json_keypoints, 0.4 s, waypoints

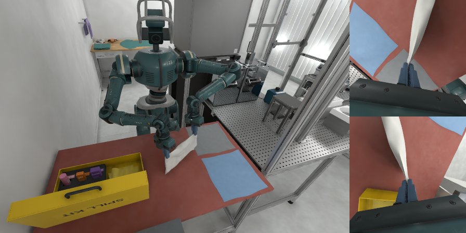R 534 -64 157, 17 9 -98, 85 49 20, 3. L 412 148 159, 18 9 -98, -85 -49 -20, 3. Base. Camera 1078 -215 843, -76 26 -60, 30 95 4
{"right": {"points": [512.7, -75.2, 274.5, 524.0, -69.5, 154.7, 543.3, -58.3, 159.2]}, "left": {"points": [390.4, 136.4, 276.9, 402.4, 142.0, 157.0, 421.8, 153.2, 161.7]}, "base": [0.0, 0.0, 0.000]}

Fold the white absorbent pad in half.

{"right": {"points": [489.7, -87.4, 245.0, 497.7, -83.4, 124.6, 519.4, -70.8, 129.2]}, "left": {"points": [368.1, 124.9, 247.5, 376.1, 128.1, 127.1, 398.0, 140.8, 131.6]}, "base": [0.4, -0.3, 0.000]}
